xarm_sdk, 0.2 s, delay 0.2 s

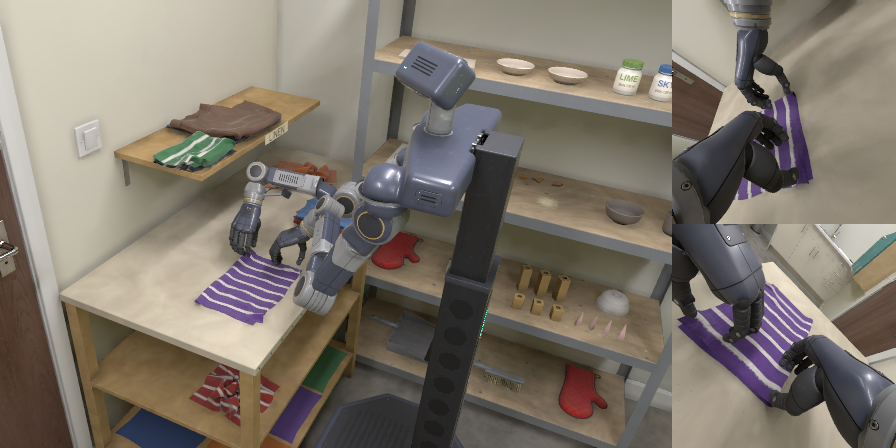R 569 -43 845, 0 1 -100, -16 99 1, 40, tips 15 20 124, 21 74 125, 4 75 125, -13 75 122, -28 77 109. L 434 -51 842, 1 0 -100, -97 -23 -1, 44, tips 15 -17 124, 21 -76 125, 4 -77 125, -12 -77 121, -28 -79 109. Base. Camera -222 1259 1837, 31 -80 -50, -91 -40 7
right.set_servo_cartesian([569.1, -43.4, 845.0, 179.3, -0.1, -170.6])
right.set_gripper_position(353)
right.move_thumb(15.2, 19.6, 123.9)
right.move_index(20.7, 74.3, 125.2)
right.move_middle(4.2, 74.6, 125.2)
right.move_ring(-12.6, 75.0, 121.6)
right.move_little(-28.0, 76.6, 109.1)
left.set_servo_cartesian([434.4, -50.5, 842.4, -179.2, 0.0, -76.6])
left.set_gripper_position(391)
left.move_thumb(15.1, -17.3, 124.1)
left.move_index(21.1, -76.3, 125.0)
left.move_middle(4.2, -76.6, 125.3)
left.move_ring(-12.1, -77.1, 121.4)
left.move_little(-27.8, -78.9, 109.2)
base.move(0.0, 0.0, 0.0)

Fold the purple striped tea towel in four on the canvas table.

right.set_servo_cartesian([568.1, -41.5, 832.6, 179.3, -0.1, -170.6])
right.set_gripper_position(349)
right.move_thumb(15.3, 19.7, 123.9)
right.move_index(20.7, 74.2, 125.2)
right.move_ring(-12.6, 74.8, 121.7)
right.move_little(-27.9, 76.6, 109.1)
left.set_servo_cartesian([434.7, -48.5, 831.5, -179.2, 0.0, -76.6])
left.set_gripper_position(394)
left.move_thumb(15.3, -17.3, 124.1)
left.move_index(21.1, -76.4, 125.0)
left.move_middle(4.3, -76.4, 125.2)
left.move_ring(-12.1, -76.8, 121.5)
left.move_little(-27.8, -79.1, 109.1)
base.move(0.1, 0.0, 0.0)
